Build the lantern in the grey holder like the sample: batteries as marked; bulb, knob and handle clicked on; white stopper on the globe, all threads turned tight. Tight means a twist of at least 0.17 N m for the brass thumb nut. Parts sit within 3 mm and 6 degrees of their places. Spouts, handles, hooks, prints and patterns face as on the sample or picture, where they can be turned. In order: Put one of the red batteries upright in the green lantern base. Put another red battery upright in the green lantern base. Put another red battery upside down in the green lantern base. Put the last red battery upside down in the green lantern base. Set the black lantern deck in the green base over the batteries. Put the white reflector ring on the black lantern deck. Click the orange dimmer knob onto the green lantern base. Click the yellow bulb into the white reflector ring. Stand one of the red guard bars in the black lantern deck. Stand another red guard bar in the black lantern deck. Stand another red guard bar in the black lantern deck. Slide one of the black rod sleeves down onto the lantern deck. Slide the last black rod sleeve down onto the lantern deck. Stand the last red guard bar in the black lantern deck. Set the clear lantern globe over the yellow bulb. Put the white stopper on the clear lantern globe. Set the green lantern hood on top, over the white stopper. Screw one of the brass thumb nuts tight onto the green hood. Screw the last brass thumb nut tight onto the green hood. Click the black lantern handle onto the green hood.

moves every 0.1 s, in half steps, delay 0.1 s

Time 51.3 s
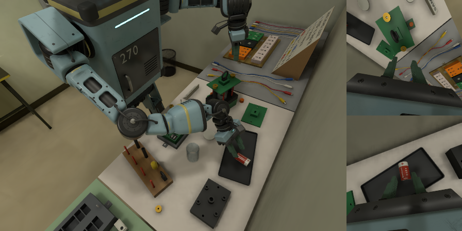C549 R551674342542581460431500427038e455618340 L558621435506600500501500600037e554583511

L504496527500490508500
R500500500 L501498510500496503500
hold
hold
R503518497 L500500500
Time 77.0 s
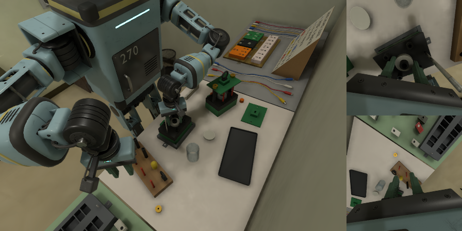C549 R454620301500600500401500485029e378576304 L485670381501600500403500476044e536608439

hold
L500506500500500500510
L500506500500500500508
hold
hold
R501500499
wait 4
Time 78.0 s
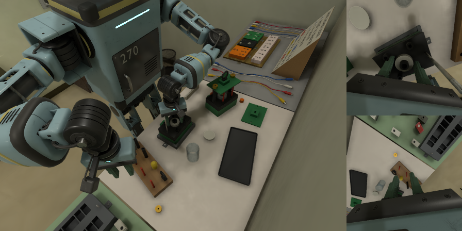C549 R455620301500600500401500485029e378576304 L485671381500600500403500476052e536608439

hold
L500482500e506484497
L500460500
L501434499
L500418500
L500408500
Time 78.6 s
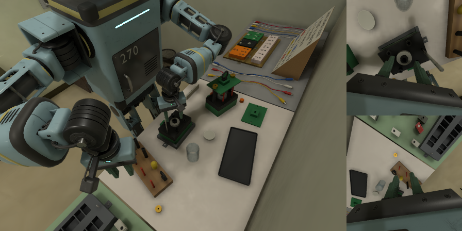C549 R454620301500600500401500485029e378576304 L485658381501600499403500476052e538601437

L500410500
L500428500
L500450500
L499474501
hold
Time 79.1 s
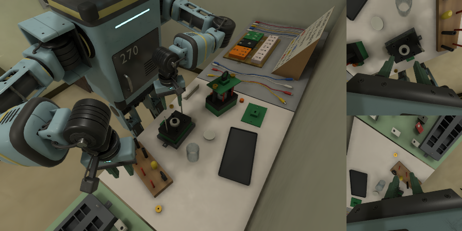C549 R454620301500600500401500485029e378576304 L485641381500600499403500476052e539593436

hold
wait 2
B499500500
B491503500
L500500500 B478508500
B463514500
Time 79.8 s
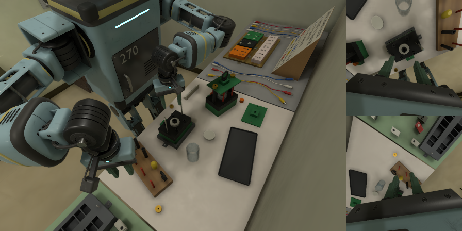C549 R453621303500600501401500485029e375576308 L484642384500600500403500476052e537593439

B453517499
B450518499
B455517500
B465513500
B480507500
